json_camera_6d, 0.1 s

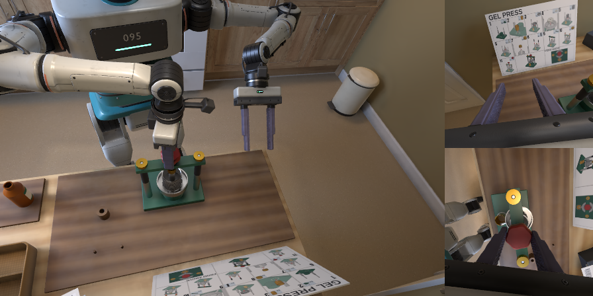R -139 20 717, -13 57 81, -5 81 -58, 52. L 105 -6 767, 4 100 7, -98 5 -18, 59. Base. Camera 860, 12 -58 -81
{"right": {"position": [-0.139, 0.020, 0.717], "rotation": [0.991, 0.113, 0.077, -0.048, 0.813, -0.581], "gripper": 0.052}, "left": {"position": [0.105, -0.006, 0.767], "rotation": [0.184, 0.059, -0.981, -0.982, 0.049, -0.181], "gripper": 0.059}, "base": [0.000, 0.000, 0.000]}

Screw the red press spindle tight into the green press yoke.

{"right": {"position": [-0.139, 0.019, 0.718], "rotation": [0.866, 0.461, -0.194, -0.483, 0.673, -0.560], "gripper": 0.048}, "left": {"position": [0.105, -0.006, 0.767], "rotation": [0.183, 0.059, -0.981, -0.982, 0.049, -0.181], "gripper": 0.059}, "base": [0.000, 0.000, 0.000]}
